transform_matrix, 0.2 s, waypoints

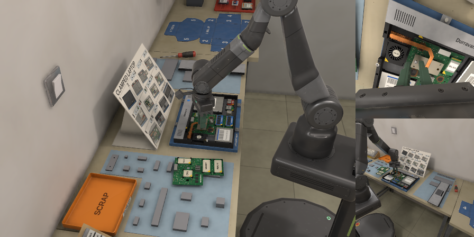R 458 111 859, 0 0 -100, 70 -72 0, 17. Base. Camera -28 1139 1744, 40 -69 -60, -87 -48 -2
matrix: 0.716 0.698 -0.002 0.458 0.698 -0.716 0.003 0.111 0.001 -0.003 -1.000 0.859; gripper: 0.017
base: 0.000 0.000 0.000

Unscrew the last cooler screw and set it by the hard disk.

matrix: 0.796 0.606 -0.003 0.460 0.606 -0.796 0.003 0.110 0.000 -0.004 -1.000 0.854
